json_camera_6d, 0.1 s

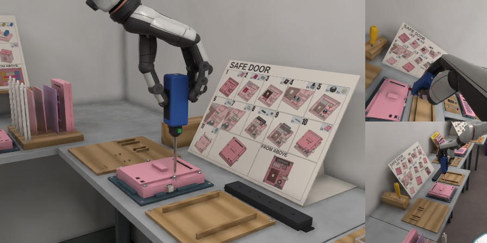R -15 -58 815, 13 94 31, 92 -23 32, 37, tips 21 38 177, 30 95 177, 5 97 178, -18 91 173, -39 94 155. Base. Camera 362, 1 -97 -25
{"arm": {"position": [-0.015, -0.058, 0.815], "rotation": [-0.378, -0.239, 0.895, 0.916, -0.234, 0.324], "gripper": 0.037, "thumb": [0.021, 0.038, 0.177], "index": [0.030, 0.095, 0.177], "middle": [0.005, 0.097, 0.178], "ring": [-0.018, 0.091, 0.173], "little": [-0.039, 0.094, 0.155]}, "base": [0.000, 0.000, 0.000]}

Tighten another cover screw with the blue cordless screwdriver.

{"arm": {"position": [-0.016, -0.055, 0.815], "rotation": [-0.378, -0.239, 0.895, 0.916, -0.235, 0.324], "gripper": 0.021, "thumb": [0.023, 0.067, 0.168], "index": [0.029, 0.080, 0.173], "middle": [0.005, 0.085, 0.174], "ring": [-0.018, 0.091, 0.173], "little": [-0.039, 0.094, 0.155]}, "base": [0.000, 0.000, 0.000]}
